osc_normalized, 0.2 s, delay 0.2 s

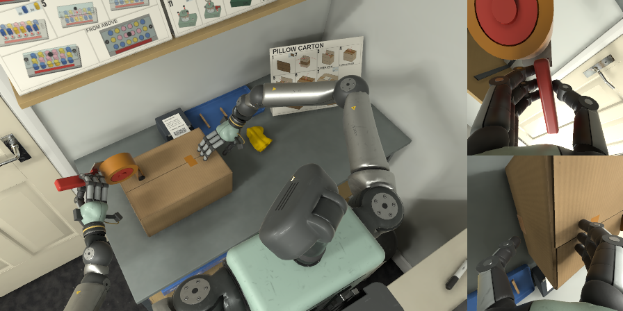R 605 -57 128, -1 56 -83, -4 83 56, 96, tips 0 -52 146, 23 60 146, 0 61 146, -23 60 146. L 588 380 302, 98 -18 8, 19 75 -64, 17, tips 0 19 144, 23 -22 148, 0 -16 146, -23 -11 144. Camera -100 259 1258, 49 -27 -83, -48 -88 1

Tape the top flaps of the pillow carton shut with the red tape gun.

[0.000, 0.000, 0.000, 0.000, 0.000, 0.000, -0.46, 0.000, 0.000, 0.000, 0.000, 0.000, 0.000, 0.000, 0.000, 0.000, 0.000, 0.000, 0.000, -0.010, 0.171, -0.057, -0.165, -0.011, 0.001, 0.96, 0.000, 0.000, 0.000, 0.000, 0.000, 0.000, 0.000, 0.000, 0.000, 0.000, 0.000, 0.000]
